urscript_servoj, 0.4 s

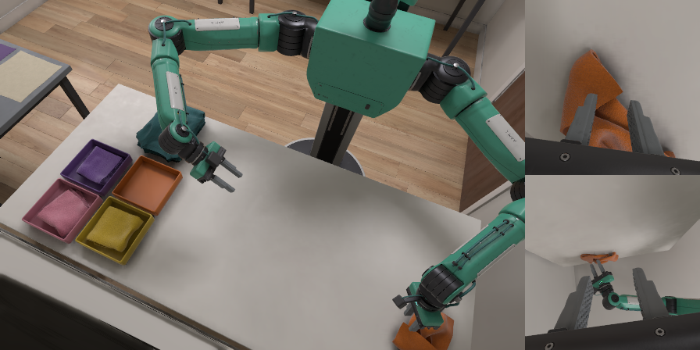R joints 94 62 -100 99 -37 57 -73, 584 -217 236, -2 82 -58, -100 -2 0, 44. L joints 79 53 -92 85 69 -69 -31, 701 407 65, 28 12 -95, -88 -36 -31, 34. Torso joints 610. Base. Camera 973 9 1049, -47 -17 -86, -40 92 4
servoj([1.6351, 1.0742, -1.7373, 1.7238, -0.6541, 1.0011, -1.2807]) # right
rq_move(153) # right
servoj([1.3823, 0.9287, -1.6117, 1.4786, 1.2010, -1.1964, -0.5376]) # left
rq_move(176) # left
set_torso([0.610])
set_base([0.000, 0.000, 0.0000])

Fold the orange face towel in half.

servoj([1.3347, 0.9902, -1.6391, 1.6523, 0.8843, -1.1002, -0.2984]) # left
set_base([0.000, 0.000, 0.0001])
